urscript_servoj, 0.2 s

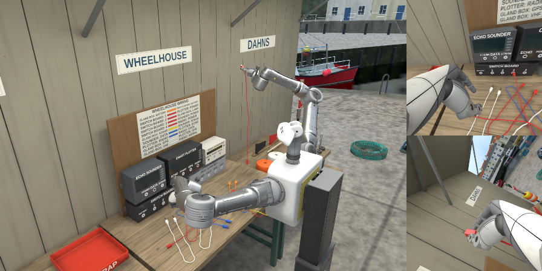R joints 145 85 -99 100 -142 82 -17, 619 -410 849, 98 -1 20, -1 -100 0, 1, tips 17 39 133, 17 63 135, 7 48 68, -11 46 60. L joints 65 108 -70 130 -114 41 -91, 494 349 252, 18 -39 -91, -91 -42 0, 18, tips 15 -27 134, 16 -76 136, 7 -47 80, -11 -43 71. Torso joints 783. Base. Camera -441 1201 1168, 61 -69 -38, -75 -66 -3
servoj([2.5286, 1.4885, -1.7263, 1.7395, -2.4731, 1.4362, -0.2968]) # right
rq_move(253) # right
set_thumb([0.017, 0.039, 0.133]) # right
set_index([0.017, 0.063, 0.135]) # right
set_middle([0.007, 0.048, 0.068]) # right
set_ring([-0.011, 0.046, 0.060]) # right
servoj([1.1271, 1.8823, -1.2226, 2.2649, -1.9824, 0.7186, -1.5810]) # left
rq_move(211) # left
set_thumb([0.015, -0.027, 0.134]) # left
set_index([0.016, -0.076, 0.136]) # left
set_middle([0.007, -0.047, 0.080]) # left
set_ring([-0.011, -0.043, 0.071]) # left
set_torso([0.783])
set_base([0.000, 0.000, 0.0000])

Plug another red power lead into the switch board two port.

servoj([2.5285, 1.4935, -1.7269, 1.7394, -2.4733, 1.4346, -0.2981]) # right
rq_move(255) # right
set_thumb([0.019, 0.073, 0.116]) # right
set_index([0.025, 0.025, 0.113]) # right
servoj([1.1296, 1.8795, -1.2203, 2.2685, -1.9849, 0.7241, -1.5760]) # left
rq_move(212) # left
set_thumb([0.015, -0.028, 0.134]) # left
set_index([0.016, -0.076, 0.135]) # left
set_base([0.005, 0.053, -0.0010])
